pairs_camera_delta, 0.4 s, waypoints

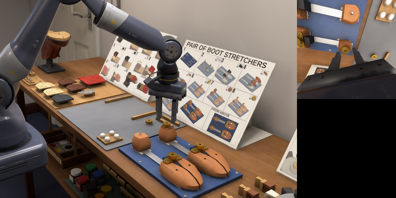R 58 57 1208, -1 93 36, -89 -18 42, 40. Base. Camera 577, 2 -93 -36

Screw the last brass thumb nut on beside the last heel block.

position x=-11 y=-10 z=+25 rotation rx=+0.4 ry=-25.0 rz=-9.6
